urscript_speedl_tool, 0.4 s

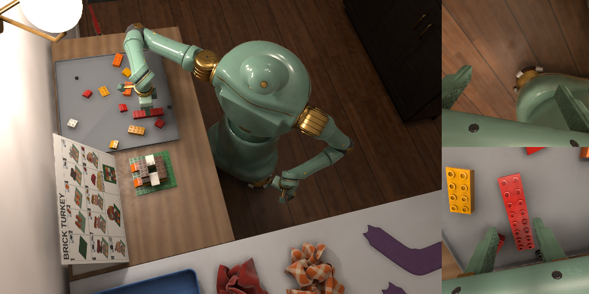R -174 1250 744, 0 100 -1, -22 1 98, 46. L 462 1627 517, 0 100 -1, -87 0 50, 110. Base. Camera 2122, 10 90 42, 99 -11 0

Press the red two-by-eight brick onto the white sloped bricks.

speedl(in_tool([-0.003, 0.012, 0.033, 0.00, -0.01, 0.02]), a=5) # right
rq_move(148) # right
speedl(in_tool([0.000, 0.000, 0.000, 0.00, 0.00, 0.00]), a=5) # left
rq_move(0) # left
set_base([0.000, 0.000, 0.000])
